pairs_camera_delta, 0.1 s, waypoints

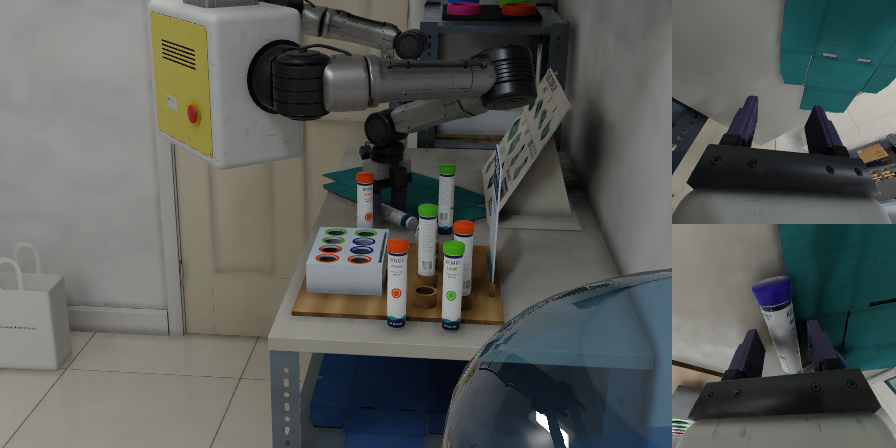R 108 -39 1994, 0 94 34, 81 -20 55, 54. L 175 -267 2298, -4 95 31, -82 15 -56, 59. Base. Camera 1528, 0 -94 -34

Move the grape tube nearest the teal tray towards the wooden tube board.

R: position x=+1 y=+12 z=+5 rotation rx=+0.4 ry=+0.5 rz=+0.0 grip=-3 | L: position x=+0 y=+0 z=+0 rotation rx=+0.1 ry=-0.1 rz=-0.1 | base forward=+0 left=+0 turn_left=+0.0
